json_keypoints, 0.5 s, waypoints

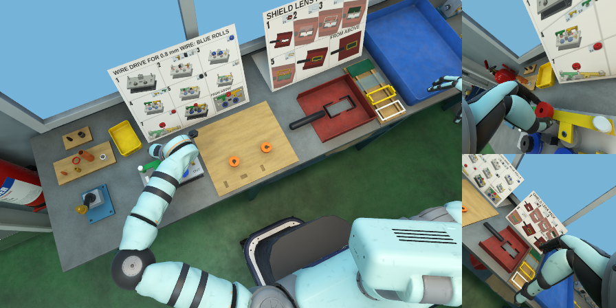R 320 -392 347, 0 0 -100, 100 0 0, 81, tips 13 -10 103, 18 89 104, 3 89 105. L 571 328 115, -1 0 -100, -67 -74 1, 15, tips 13 -21 104, 13 -60 105, 6 -37 57. Base. Camera 243 240 966, 28 -13 -95, -42 -91 0
{"right": {"points": [319.8, -392.1, 466.8, 269.5, -392.2, 346.8, 370.1, -392.0, 346.8], "thumb": [12.6, -10.3, 103.3], "index": [17.8, 89.0, 104.3], "middle": [3.4, 89.5, 105.3]}, "left": {"points": [572.0, 328.0, 234.6, 559.8, 314.9, 114.7, 583.0, 340.6, 114.5], "thumb": [13.0, -21.0, 104.0], "index": [12.6, -59.7, 105.3], "middle": [5.6, -36.9, 57.4]}, "base": [0.0, 0.0, 0.000]}

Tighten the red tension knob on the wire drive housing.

{"right": {"points": [320.3, -392.1, 467.0, 270.1, -392.2, 347.0, 370.7, -392.0, 347.0]}, "left": {"points": [572.2, 328.5, 234.0, 561.8, 330.2, 114.1, 581.1, 325.2, 114.0], "thumb": [13.6, -35.6, 100.2], "index": [14.4, -43.7, 101.3], "middle": [5.6, -36.9, 54.2]}}
